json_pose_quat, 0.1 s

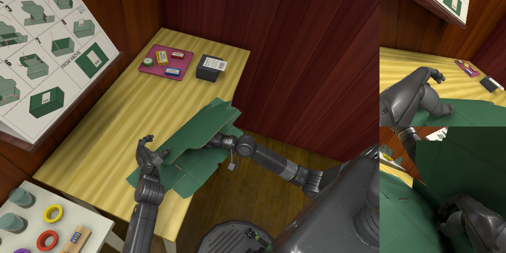R 509 -43 26, 57 36 -73, 61 40 68, 15, tips 15 32 124, 24 62 125, 6 62 125, -10 40 66, -22 39 59. L 543 95 116, 30 -84 -45, -95 -31 -4, 65, tips 17 -7 124, 24 -87 126, 7 -87 125, -10 -40 66, -21 -39 60. Base. Camera 145 308 852, 43 -39 -81, -63 -77 4
{"right": {"position": [0.509, -0.043, 0.026], "rotation": [0.177, 0.445, 0.818, 0.319], "gripper": 0.015, "thumb": [0.015, 0.032, 0.124], "index": [0.024, 0.062, 0.125], "middle": [0.006, 0.062, 0.125], "ring": [-0.010, 0.040, 0.066], "little": [-0.022, 0.039, 0.059]}, "left": {"position": [0.543, 0.095, 0.116], "rotation": [0.292, 0.685, -0.508, 0.433], "gripper": 0.065, "thumb": [0.017, -0.007, 0.124], "index": [0.024, -0.087, 0.126], "middle": [0.007, -0.087, 0.125], "ring": [-0.010, -0.040, 0.066], "little": [-0.021, -0.039, 0.060]}, "base": [0.000, 0.000, 0.000]}

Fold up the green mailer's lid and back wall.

{"right": {"position": [0.507, -0.042, 0.017], "rotation": [0.172, 0.445, 0.821, 0.315], "gripper": 0.033, "thumb": [0.019, 0.014, 0.126], "little": [-0.021, 0.039, 0.059]}, "left": {"position": [0.532, 0.092, 0.109], "rotation": [0.276, 0.688, -0.518, 0.426], "gripper": 0.068, "thumb": [0.017, -0.004, 0.124], "index": [0.024, -0.087, 0.125], "ring": [-0.010, -0.040, 0.065]}}
